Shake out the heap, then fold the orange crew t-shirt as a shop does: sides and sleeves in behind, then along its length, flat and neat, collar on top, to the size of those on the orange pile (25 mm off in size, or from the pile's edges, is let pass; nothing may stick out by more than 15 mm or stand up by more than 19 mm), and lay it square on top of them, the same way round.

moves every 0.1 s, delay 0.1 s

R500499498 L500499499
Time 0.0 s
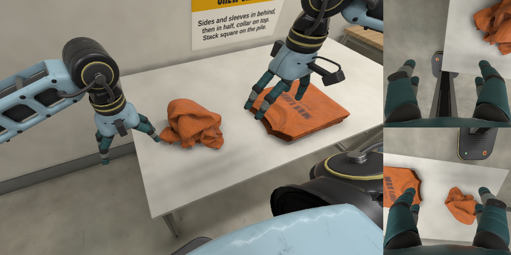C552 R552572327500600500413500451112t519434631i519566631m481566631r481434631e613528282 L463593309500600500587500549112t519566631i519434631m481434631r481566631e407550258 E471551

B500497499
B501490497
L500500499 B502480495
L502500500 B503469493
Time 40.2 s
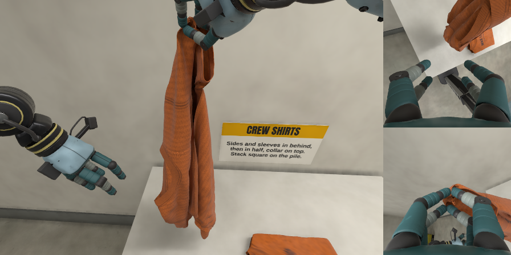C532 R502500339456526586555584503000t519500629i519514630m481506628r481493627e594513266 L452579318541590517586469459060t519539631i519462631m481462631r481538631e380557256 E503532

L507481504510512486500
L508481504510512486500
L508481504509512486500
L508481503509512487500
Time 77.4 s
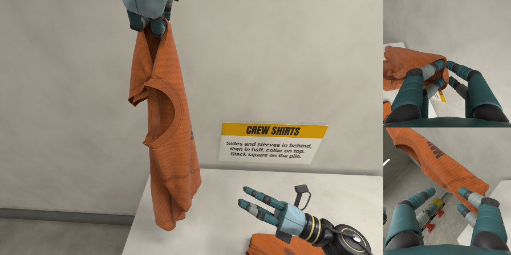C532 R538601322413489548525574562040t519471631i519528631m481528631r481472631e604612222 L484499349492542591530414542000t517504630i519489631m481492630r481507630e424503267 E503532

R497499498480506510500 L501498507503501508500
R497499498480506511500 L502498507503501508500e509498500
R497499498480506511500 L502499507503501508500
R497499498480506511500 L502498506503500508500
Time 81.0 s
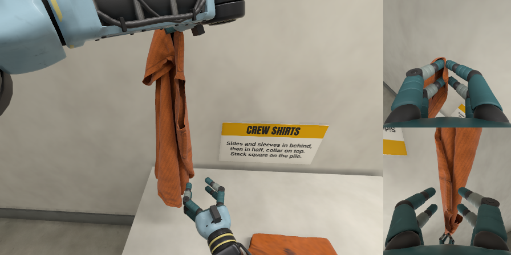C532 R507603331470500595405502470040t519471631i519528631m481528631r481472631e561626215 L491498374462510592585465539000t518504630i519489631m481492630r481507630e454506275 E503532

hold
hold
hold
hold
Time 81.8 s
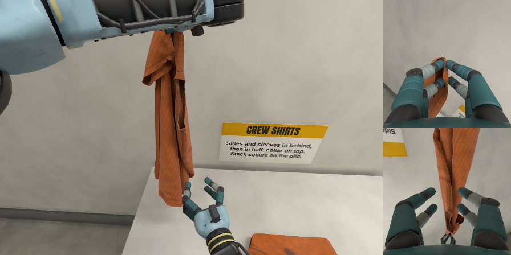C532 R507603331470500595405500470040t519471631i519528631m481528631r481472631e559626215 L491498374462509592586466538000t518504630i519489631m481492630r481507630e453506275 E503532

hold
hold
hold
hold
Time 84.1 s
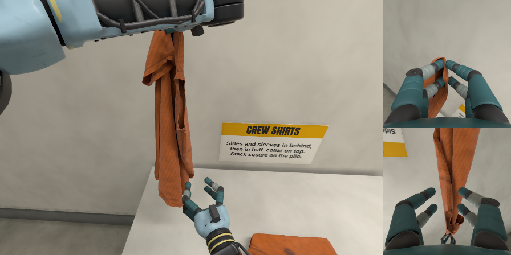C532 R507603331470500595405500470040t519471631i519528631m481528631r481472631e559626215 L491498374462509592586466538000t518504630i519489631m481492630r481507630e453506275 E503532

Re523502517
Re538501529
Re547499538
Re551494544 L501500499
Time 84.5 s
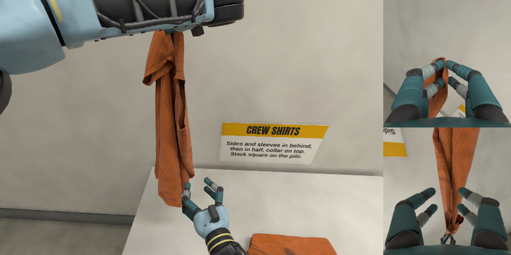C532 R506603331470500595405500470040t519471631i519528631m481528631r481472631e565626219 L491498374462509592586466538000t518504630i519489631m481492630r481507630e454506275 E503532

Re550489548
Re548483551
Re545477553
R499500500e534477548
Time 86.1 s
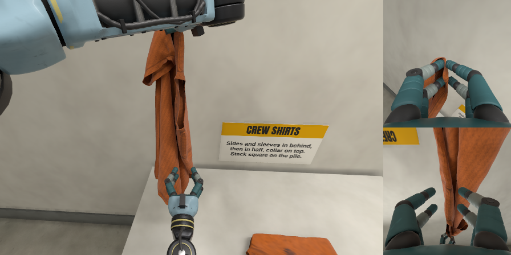C532 R496606348502480598400501502040t519471631i519528631m481528631r481472631e562621254 L491498374462509592586466539000t518504630i519489631m481492630r481507630e453506275 E503532

R494501523506511500500
R496499523505509501500
R499497524
R501495524
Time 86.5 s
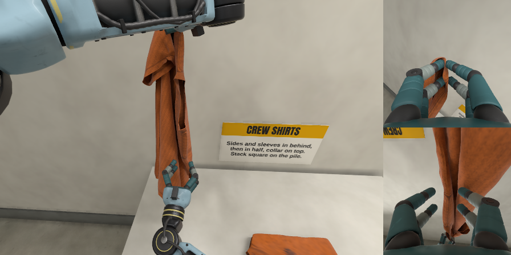C532 R494606356514473595401500514040t519471631i519528631m481528631r481472631e551617260 L491498374462509592586466539000t518504630i519489631m481492630r481507630e454506275 E503532

R504493524
R505491522
R506492519
R505493514
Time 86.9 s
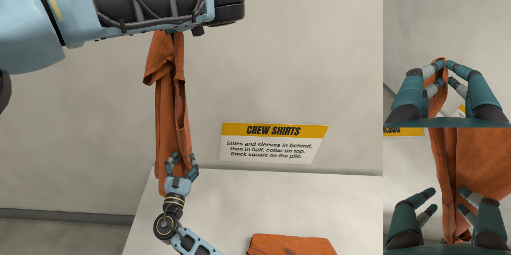C532 R495604365515473595401500516040t519471631i519528631m481528631r481472631e547613265 L491498374462509592586466538000t518504630i519489631m481492630r481507630e454506275 E503532

hold
hold
hold
hold
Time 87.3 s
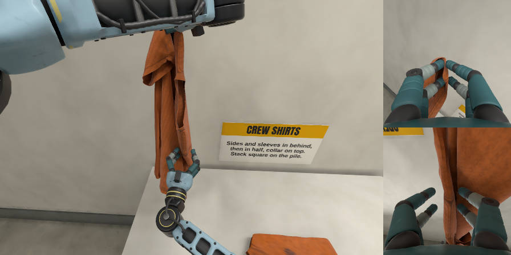C532 R496603368515473595401500515040t519471631i519528631m481528631r481472631e547611267 L491498374462509592586466538000t518504630i519489631m481492630r481507630e454506275 E503532

hold
hold
hold
hold
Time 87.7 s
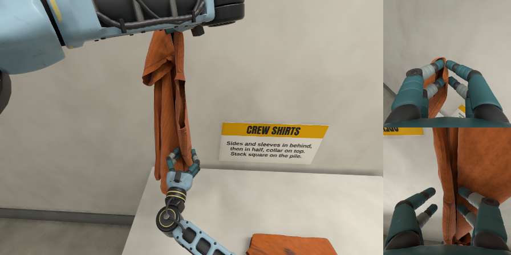C532 R496603368515473595401500515040t519471631i519528631m481528631r481472631e547611267 L491498374462509592586466538000t518504630i519489631m481492630r481507630e454506275 E503532

hold
hold
hold
hold
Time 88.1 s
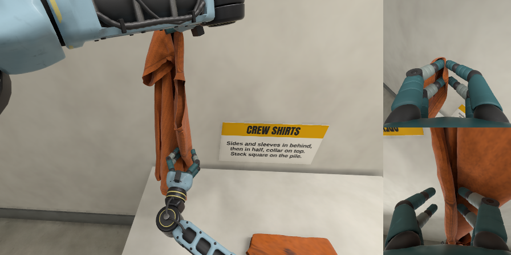C532 R496603368515473595401500515040t519471631i519528631m481528631r481472631e547611267 L491498374462509592586466538000t518504630i519489631m481492630r481507630e454506275 E503532

hold
hold
hold
hold
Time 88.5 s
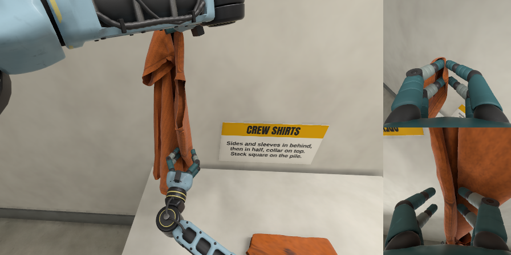C532 R496603368515473595401500515040t519471631i519528631m481528631r481472631e547611267 L491498374462509592586466538000t518504630i519489631m481492630r481507630e454506275 E503532

hold
hold
hold
hold
hold
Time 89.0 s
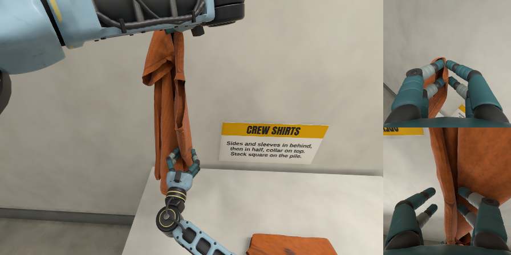C532 R496603368515473595401500515040t519471631i519528631m481528631r481472631e547611267 L491498374462509592586466538000t518504630i519489631m481492630r481507630e454506275 E503532

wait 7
Ri500499500m500499500r500501500
R500499499t500504500i500495500m500495500r500504500
R501498500
R501498501t500504500i500495500m500495500r500504500
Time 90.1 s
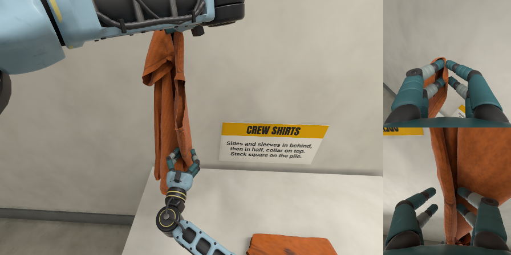C532 R496603368515473595401500515036t519473631i519526631m481526631r481474631e547611267 L491498374462509592586466538000t518504630i519489631m481492630r481507630e454506275 E503532

R502498502t500504500i500495500m500495500r500504500
R502498503t500504500i500495500m500495500r500504500
R502498503t500504500i500495500m500495500r500504500
R502498502t500504500i500495500m500495500r500504500
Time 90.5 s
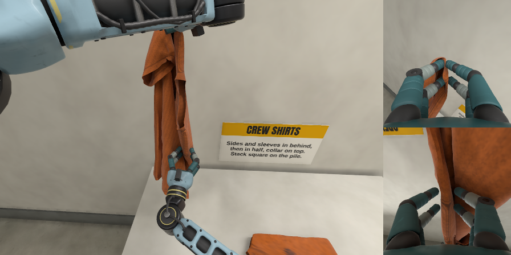C532 R496603369515473595401500515025t519478631i519520631m481520631r481479631e547611267 L491498374462509592586466538000t518504630i519489631m481492630r481507630e454506275 E503532

Rt500504500i500495500m500495500r500504500
R501498500t500504500i500495500m500495500r500504500
Rt500504500i500495500m500495500r500504500
Rt500504500i500495500m500495500r500504500
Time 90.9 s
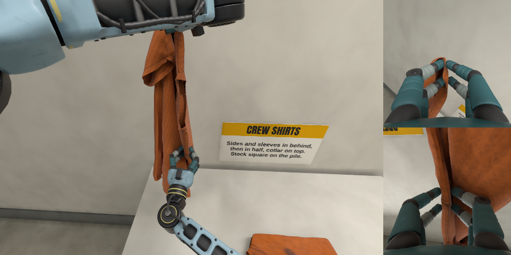C532 R496602370515473595401500515015t519483631i519514631m481514631r481483631e547610268 L491498374462509592586466538000t518504630i519489631m481492630r481507630e454506275 E503532

Rt500504500i500495500m500495500r500504500
Rt500504500i500495500m500495500r500504500
Rt500504500i500495500m500495500r500504500
Rt500504500i500495500m500495500r500504500
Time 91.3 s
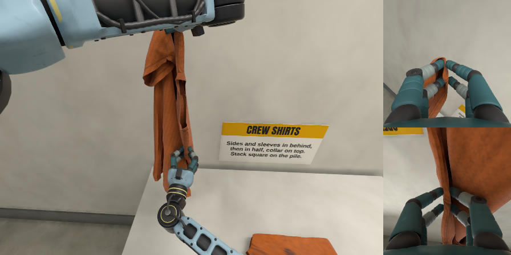C532 R496602370515473595401500515004t519488631i519509631m481509631r481488631e547610268 L491498374462509592586466538000t518504630i519489631m481492630r481507630e454506275 E503532

Rt500504500i500495500m500495500r500498500
Rt500504501i500494500m500495500
Rt500505500i500493499m500494499
Rt500506499
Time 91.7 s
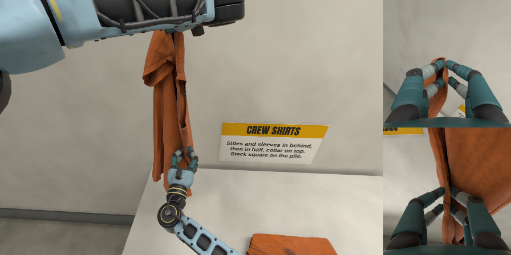C532 R496602370515473595401500515001t519490632i519507633m481504632r481486631e547610268 L491498374462509592586466538000t518504630i519489631m481492630r481507630e454506275 E503532

Rt500509496i500486494m500490495r500510497
Rt500521489i500469480m500474483r500528486
Rt500530480i500457464m500462467r500541472
Rt500533476i500455458m500459461r500543466
Rm500459462r500543467
Rt500533477
Ri500456459
R501499498
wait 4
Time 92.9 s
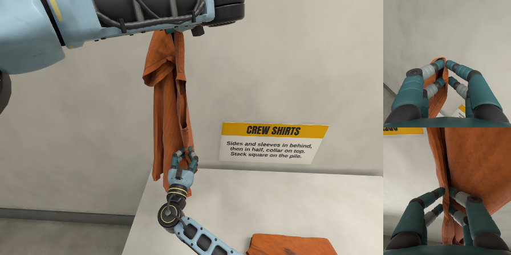C532 R497602370515473595401500515000t519490632i519505632m481502631r481487631e547610268 L491498374462509592586466538000t518504630i519489631m481492630r481507630e454506275 E503532

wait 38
R502498498500500499500 L499499498
R507495497499500497500 L495500497500500498500
R514490496497500494500 L489501496500501495500
R523484494494500490500 L482502494500501491500
R530478491491500486500 L476504492500502488500
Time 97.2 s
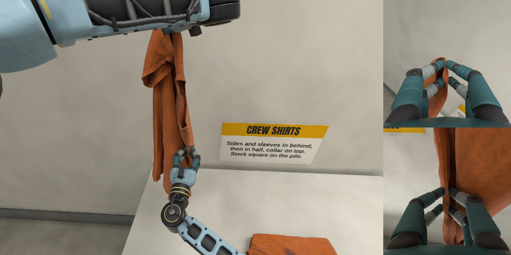C532 R499601369514475596401504515000t519490632i519505632m481502631r481487631e549611267 L489498374463511592585463538000t518504630i519489631m481492630r481507630e452505274 E503532

R534474490490501484500 L472505491499502486500
R535472489490501483500e535506493 L471505491499502485500
R534471489490501483500 L471506491499502485500
R534470490490500482500 L472506491499502485500e466499493
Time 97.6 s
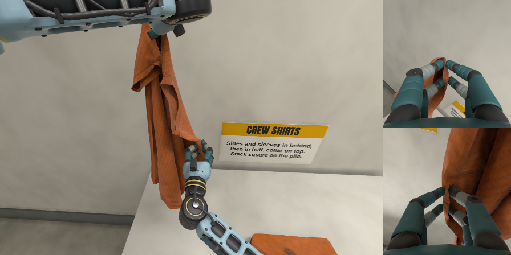C532 R510593367510484598404523514000t519490632i519505632m481502631r481487631e560615264 L480500372467516593579450536000t518504630i519489631m481492630r481507630e440504273 E503532

R532470490490500482500 L473507491499502485500
R531470490490500482500 L475507491499502485500
R529469490490501482500 L476507491499502485500
R528469490490501482500 L477507491499502485500
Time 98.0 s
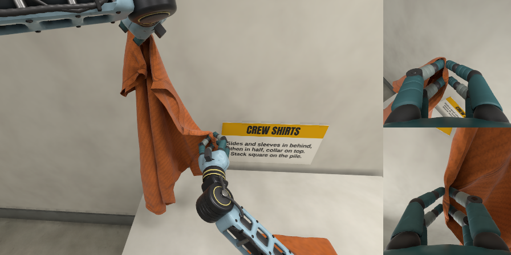C532 R521584364508494600411544510000t519490632i519505632m481502631r481487631e571615264 L471503369473522594570437534000t518504630i519489631m481492630r481507630e428504270 E503532

R526469490490501483500 L477507491499502485500
R524468490490500483500 L479508491499502485500
R523468490490500483500 L480508491499502485500
R521467490489499483500 L482508491498502485500
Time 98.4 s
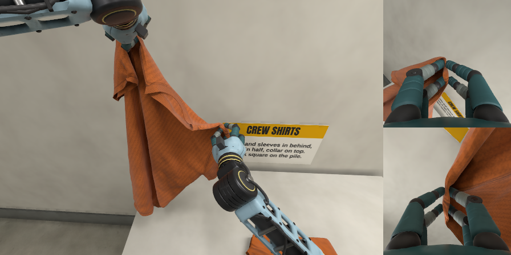C532 R529574361508504600421562504000t519490632i519505632m481502631r481487631e578611267 L464506367480527594559426533000t518504630i519489631m481492630r481507630e418507268 E503532

R521467490489498483500 L483508491497501486500
R519466490490496483500 L484508490497500486500
R519466490490495483500 L485509490496499487500e483508494
R518465489490494483500 L486510490496499487500e485507493
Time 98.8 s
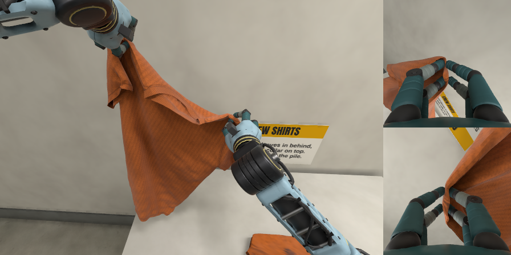C532 R536563358507514599435576493000t520490632i519505632m481502631r481487631e583603273 L458509364486532594547419535000t518504630i519489631m481492630r481507630e409510266 E503532

R518465489489493484500 L486509490495499488500
R517464490489493484500 L486509490495499488500
R517463490490493484500 L486509489495499488500
R515463490490494484500 L487510489496499487500
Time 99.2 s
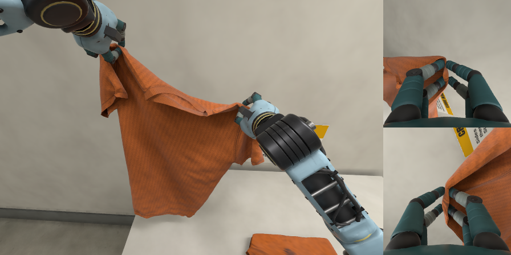C532 R541552356503525597451585479000t520490632i519505632m481502631r481487631e588594279 L454512361490538592534415539000t518504630i519489631m481492630r481507630e404513263 E503532

R514463490490494484500 L488511489495499487500
R513462490490493484500 L489511489495499487500
R513462490489493483500 L490511489495499488500
R512461490490493483500 L490511489496499488500
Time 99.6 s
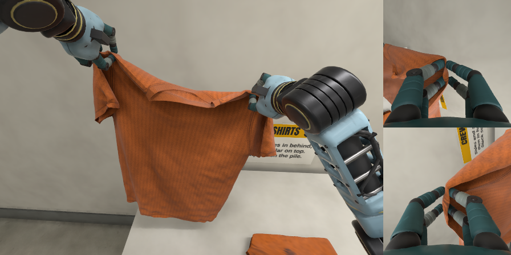C532 R546540353502536593470589466000t520491632i519505632m481502631r481487631e590581284 L450516358495544590521413544000t517503630i519489631m481492630r481507630e398517261 E503532

R510460490490493484500 L492512488496499487500
R509461490490494484500e502450507 L492512489496499488500
R507466491491494487500e507451502 L494510490496500489500
R506473492493496489500e510457497 L496508492497500492500
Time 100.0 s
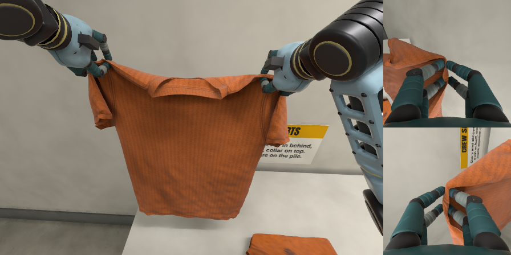C532 R549528350503546589490588454000t520491632i519505632m481502631r481488631e590567288 L447521355501548588508413548000t517503630i519489631m481492630r481507630e393521259 E503532

R504483494e507474497 L498505494498500495500
Re504488498
hold
hold
